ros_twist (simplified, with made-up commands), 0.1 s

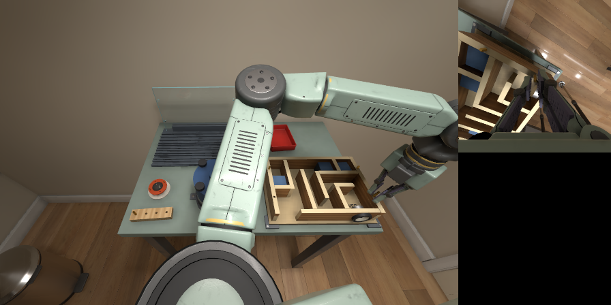R 374 -479 92, 0 0 -100, -96 -28 0, 12. Base. Head -14 49. Camera 232 -19 542, 64 -16 -75, -24 -97 0

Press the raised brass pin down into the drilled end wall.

twist: {linear: {x: 0.001, y: -0.004, z: 0.023}, angular: {x: 0.00, y: 0.00, z: 0.00}}
gripper: {position: 0.019}
cmd_vel: {linear: {x: 0.000, y: 0.000}, angular: {z: 0.00}}
head: {pan: 0.00, tilt: 0.00}
